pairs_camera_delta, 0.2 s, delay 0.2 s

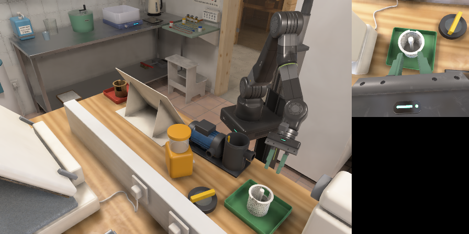R 348 184 950, -38 92 -1, -82 -33 47, 31. Base. Camera 854, 0 -82 -57

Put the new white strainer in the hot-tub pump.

position x=-6 y=+8 z=-3 | base forward=+0 left=+0 turn_left=+0.0
